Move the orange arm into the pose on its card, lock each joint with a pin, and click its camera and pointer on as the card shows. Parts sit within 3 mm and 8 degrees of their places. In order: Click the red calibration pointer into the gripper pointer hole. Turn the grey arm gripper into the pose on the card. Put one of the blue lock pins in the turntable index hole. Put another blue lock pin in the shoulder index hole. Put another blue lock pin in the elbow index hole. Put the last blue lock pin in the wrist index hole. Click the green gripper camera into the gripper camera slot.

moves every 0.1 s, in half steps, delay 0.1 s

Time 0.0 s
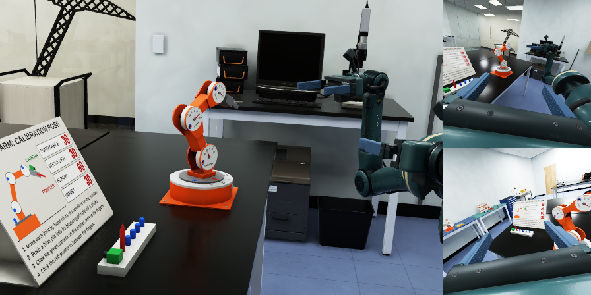C514 R566543612411506455455503589110e621615639 L584552486471507595595511528110e608620412

hold
Re489500496
Re473502491
Re464502487
Re462500486
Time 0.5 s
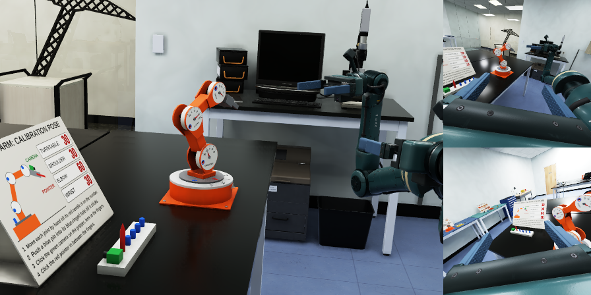C514 R566543612411506455455504589110e616616638 L583552486471507595595511528110e608620412

Re461500484
R499500498e461498484
R499498498e458496483
Re457494481
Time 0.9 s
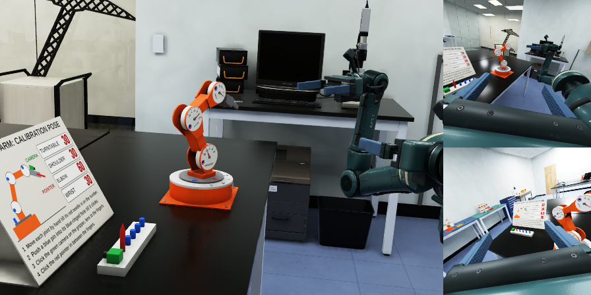C514 R566543612411506455455504589110e607615634 L584552486471507595595511528110e608620412

Re456492479
R489504492501502497460
R463512476501506493460e508504503
R439520459503508487460e527504513
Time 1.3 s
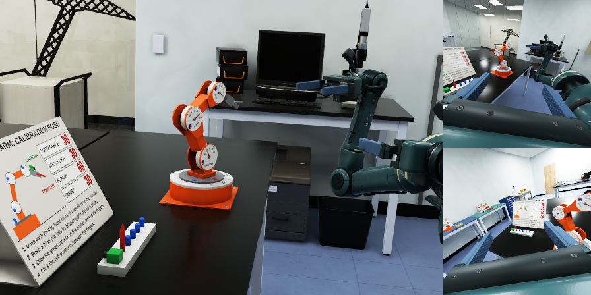C514 R562544610410509457457505590099e603615632 L583552486471507595595511528110e608620412

R425528448504508485460e522496513
R419534444504508482460
R418538443505508484460
R420538442506506486461
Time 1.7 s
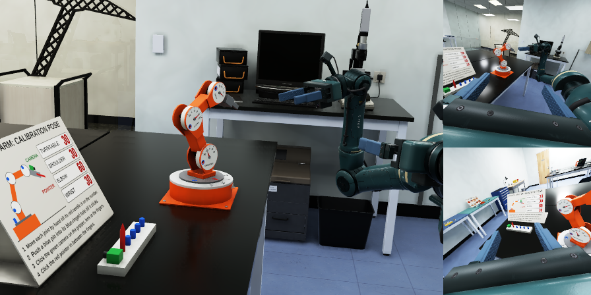C514 R544551598410522463463506593063e607612635 L583552486471507595595511528110e608620412

R421542441507504483500
R424546442507504483500
R424548442506502486500e474466497
R426548441505502488500e446488473
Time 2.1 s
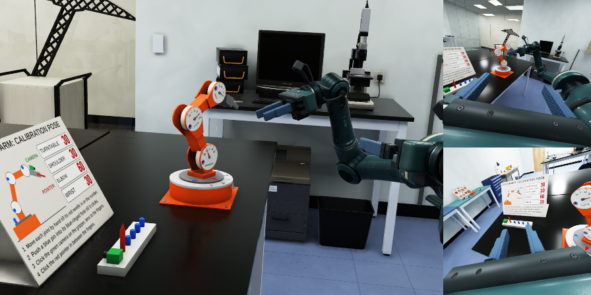C514 R527561585412535467467506594033e604602637 L584552486471507595595511528110e608620412

R428550440506504490500
R427550438505504493500
R427548438504504494500
R426548436504504496500
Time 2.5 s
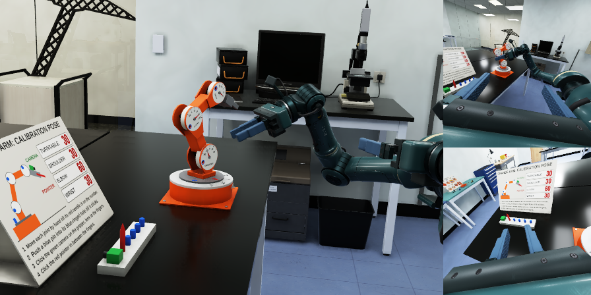C514 R511573572414543471470504595033e590605627 L584552486471507595595511528110e608620412

R426546436505504497500
R425544439504504498500
R423544440502504499500
R423544440
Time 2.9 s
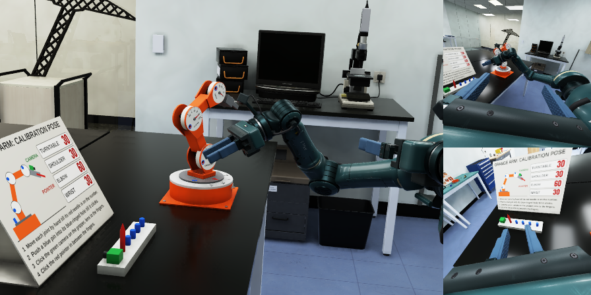C514 R492584557414546475473502596033e579608613 L584552486471507595595511528110e608620412

R423544440
R421542441503500501500
R420544442
R420544444
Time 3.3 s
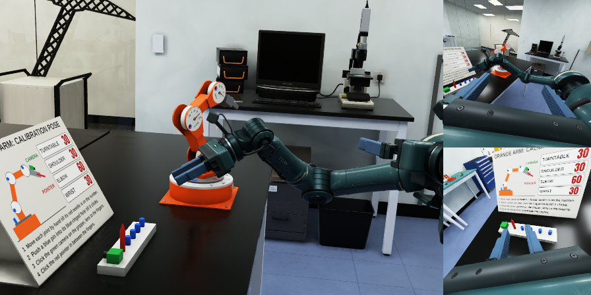C514 R476593545415546476473501596033e572609598 L583552486471507595595511528110e608620412

R421546445503500501500
R426544450
R437546460500502500500
R455538473499504498500
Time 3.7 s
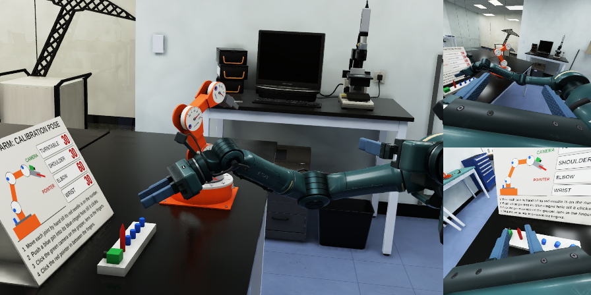C514 R460604535415547477474500597033e567606583 L583552486471507595595511528110e608620412

R479518488
hold
R500500500
hold
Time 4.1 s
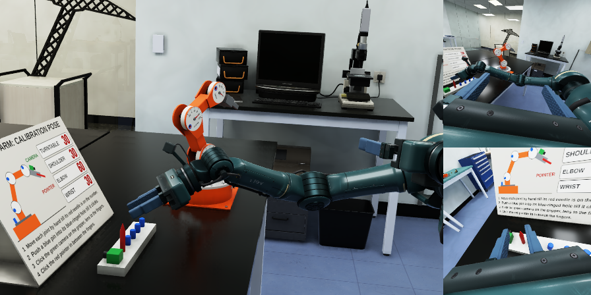C514 R457606533415547478475500597033e566606580 L583552486471507595595511528110e608620412

hold
hold
R490522503500502500500
R482542504
R483546502500502500500
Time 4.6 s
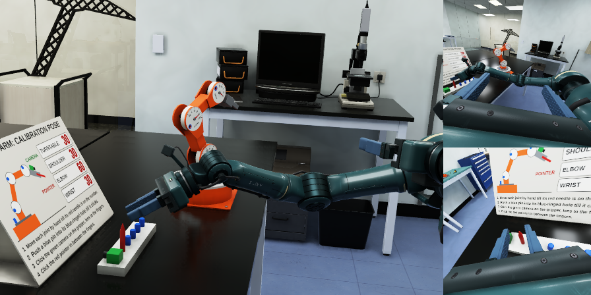C514 R455611534414547479476500597033e566606578 L584552486471507595595511528110e608620412

R487536500
R488530499
R490524498
R495514498
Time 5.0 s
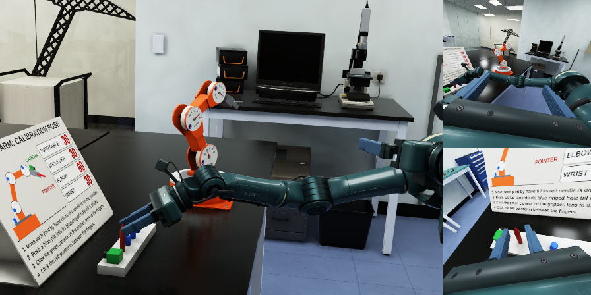C514 R453618534414547479477500597033e566608576 L583552486471507595595511528110e608620412

R498504501
hold
R501500502500500500468
R500500500
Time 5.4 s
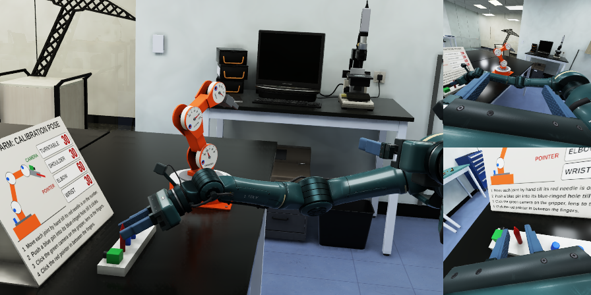C514 R453618534414547479477500597028e567608576 L583552486471507595595511528110e608620412

hold
hold
hold
hold
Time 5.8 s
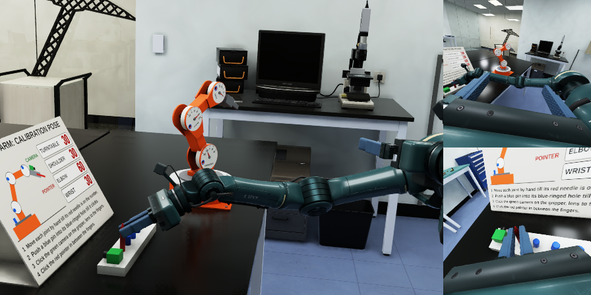C514 R453619533414547479477500597011e566608575 L583552486471507595595511528110e608620412

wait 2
R500484500 L497482499494490492460
R503468501 L495464498487478487460
R519460502500494500500 L496458497484474486460
R539466503499488498500 L496462497487476487500
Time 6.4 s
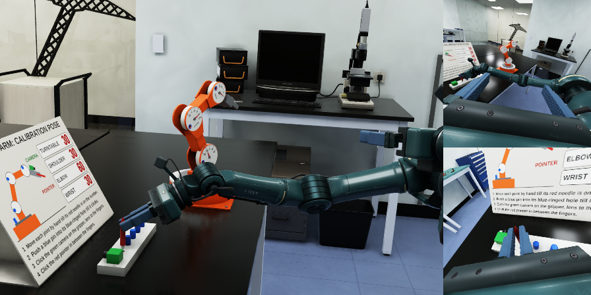C514 R454613534415547478475500597011e566606578 L583546486460517590592506540107e605606407

R566476507500484496500 L496476497491484491460
R589484509503478496500 L499494498498494496460
R601492510503476496500
R604494511503476496500
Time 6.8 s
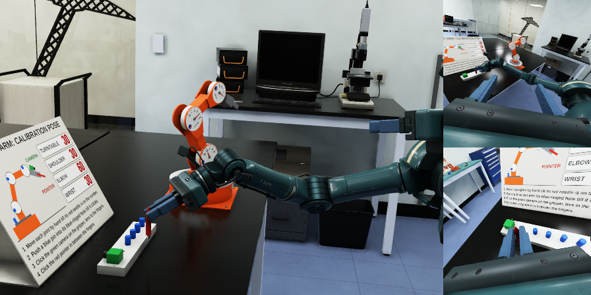C514 R472608536419549466461499592011e572613594 L582544486454522586589503546071e604599405

R604496511503474496500
R604496511502472495500
R603494513501472493500e540506563
R604494515501472493500e544504561
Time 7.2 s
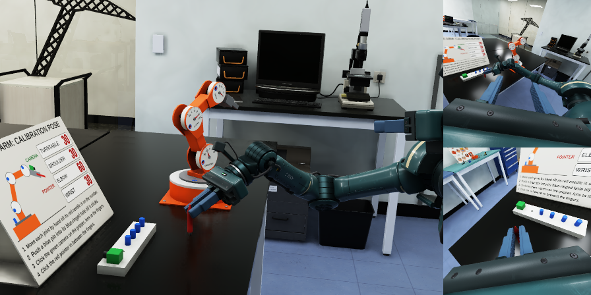C514 R495606538429552452444499583011e581616610 L582543486454522586589503546058e604599405

R606494519501472493500
R605496522501472493500
R603496522502472495500
R601494523503474496500
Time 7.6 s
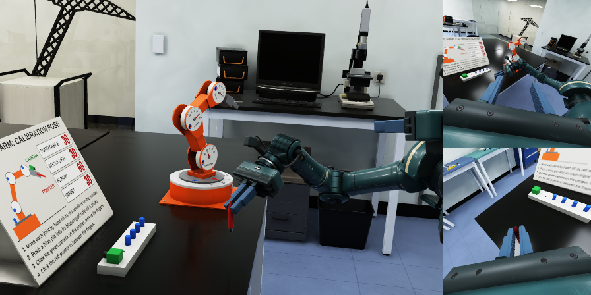C514 R518605543442555440428500570011e592614624 L582543486454522586589503546058e604599405

R600494522503476496500
R588494519503478496500
R552496510504486498500
R519498502 L500500500
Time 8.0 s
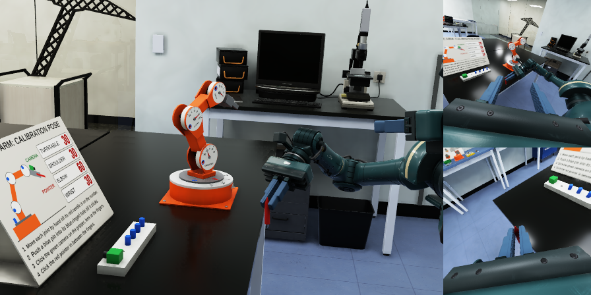C514 R536604547452557434419499558011e603609634 L582543486454522586589504546058e604599405

hold
R498500501
hold
B500499499
B500497498
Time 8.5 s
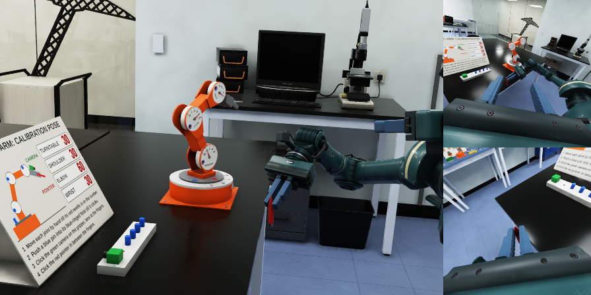C514 R536604547452557434419499558011e603609635 L582543486454522586589503546058e604599405

B501494497
B501492496
B502490495
B502488494
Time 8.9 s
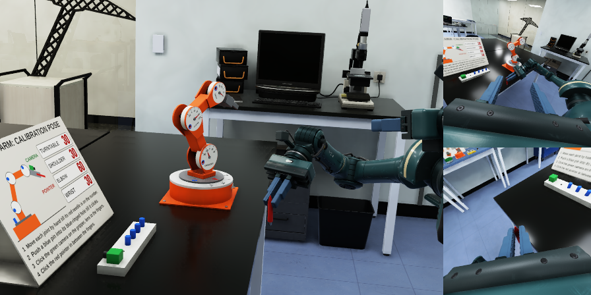C514 R536604551451557434419500559011e604609639 L581543489455522587589503545058e602599409

B502486493
B502484491
B502481490
B503479489
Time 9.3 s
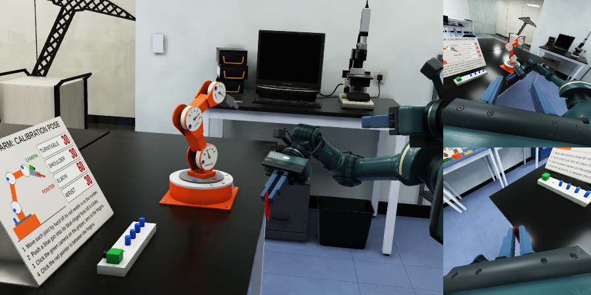C514 R535604560450557435421499561011e605609647 L578543497457522588590503543058e597599418

B503478489
B503476488
B504474487
B504472485
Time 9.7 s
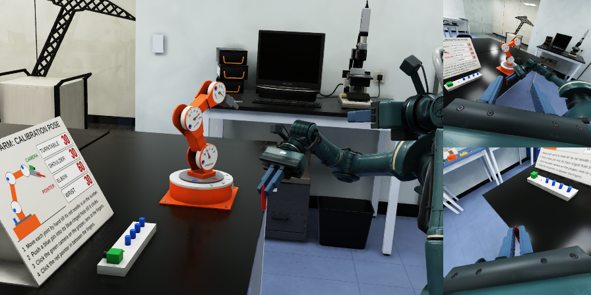C514 R533604575448557437423499564011e607609659 L575543510461522589592503540058e590599430

B504471484
B504469484
B504468484
B504467483
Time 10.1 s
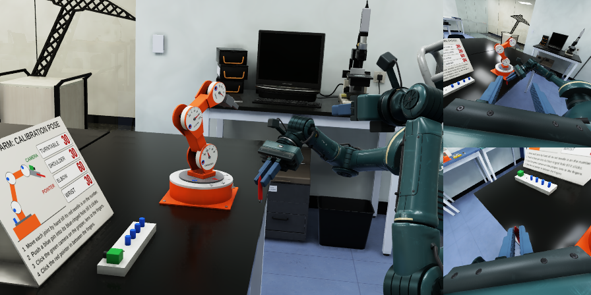C514 R532604594445557440426499567011e610609675 L571543528465522591594503535058e582599447

B504466482
B505465481
B505464481
B505462480
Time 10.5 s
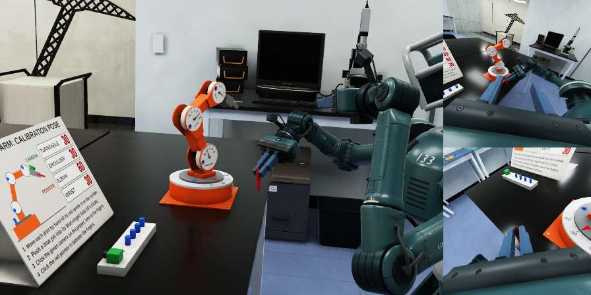C514 R533604616441557443430500572011e615609693 L567543548470522593595503530058e574599467

B505461480
B505461480
B505462480
B505461479
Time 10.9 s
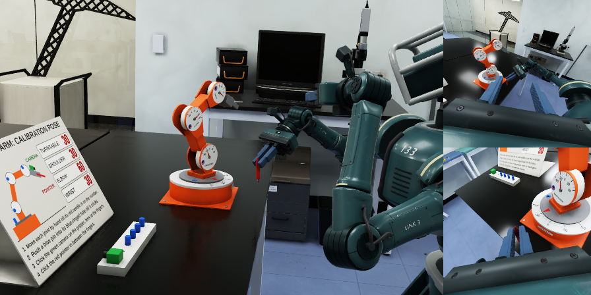C514 R534604644437557447435500576011e621609712 L564543573477522595597503523058e566599490

B505461479
B505460479
B505460479
B505461480
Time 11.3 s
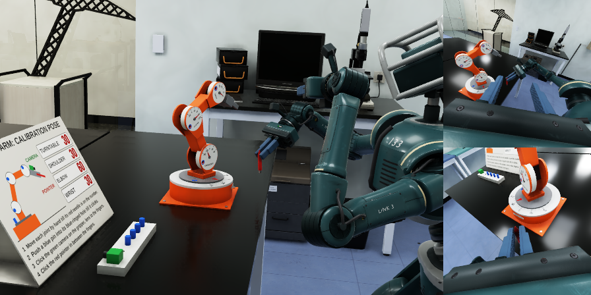C514 R538604666434557451440500580011e629609732 L563543594482522596598503517058e560599513

B505461480
B505461480
B505462480
B505463480
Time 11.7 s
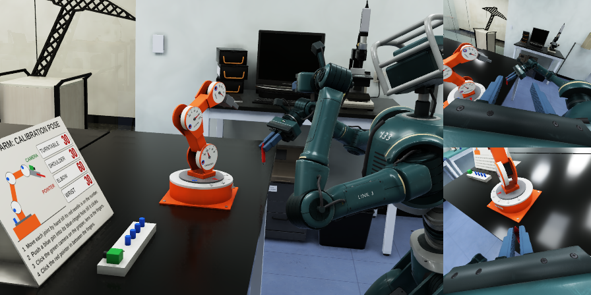C514 R542604690432557455445500583011e638609750 L564543617488522597599503511058e555599536

B504463481
B504464482
B505466482
B505467482
